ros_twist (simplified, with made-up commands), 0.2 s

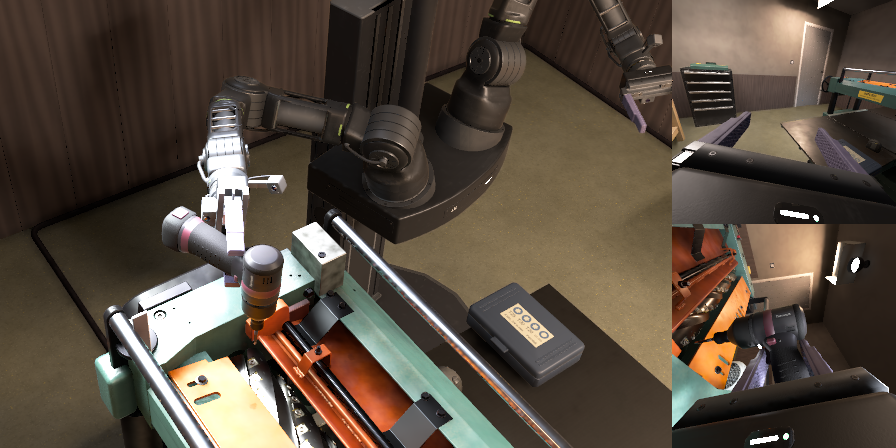R 195 -785 290, 74 -67 5, 3 10 99, 54. L 455 273 128, 76 -63 -14, -65 -75 -15, 110. Camera 858 -1438 1269, -43 58 -69, 76 64 7

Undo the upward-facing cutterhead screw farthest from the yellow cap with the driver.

right_twist: {linear: {x: 0.003, y: 0.005, z: -0.001}, angular: {x: -0.01, y: 0.01, z: 0.01}}
right_gripper: {position: 0.045}
left_twist: {linear: {x: 0.002, y: 0.004, z: -0.002}, angular: {x: 0.00, y: 0.00, z: 0.00}}
left_gripper: {position: 0.110}
